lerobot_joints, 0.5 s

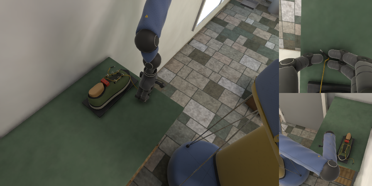R joints 88 51 -125 124 -59 -20 101, 525 -282 4, 0 1 -100, 54 84 1, 11, tips 0 -18 159, 15 16 160, -15 16 160. Torso joints 821. Base. Camera 585 218 792, -2 -54 -84, -100 -4 5
{"j1.pos": 88.3, "j2.pos": 50.6, "j3.pos": -124.5, "j4.pos": 124.1, "j5.pos": -59.1, "j6.pos": -20.3, "j7.pos": 100.6, "grip.pos": 8, "thumb_x.pos": 0.0, "thumb_y.pos": -17.7, "thumb_z.pos": 158.7, "index_x.pos": 15.2, "index_y.pos": 16.2, "index_z.pos": 160.0, "middle_x.pos": -15.2, "middle_y.pos": 16.3, "middle_z.pos": 160.0, "t1.pos": 821.1, "forward.pos": 0.0, "left.pos": 0.0, "turn_left.pos": 0.0}

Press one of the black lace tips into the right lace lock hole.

{"j1.pos": 87.6, "j2.pos": 50.5, "j3.pos": -124.5, "j4.pos": 123.6, "j5.pos": -58.6, "j6.pos": -20.7, "j7.pos": 100.2, "grip.pos": 2, "thumb_x.pos": 0.0, "thumb_y.pos": -13.5, "thumb_z.pos": 158.7, "index_x.pos": 15.2, "index_y.pos": 12.0, "index_z.pos": 160.6, "middle_x.pos": -15.2, "middle_y.pos": 12.0, "middle_z.pos": 160.5, "t1.pos": 821.0, "forward.pos": 0.0, "left.pos": 0.0, "turn_left.pos": 0.0}
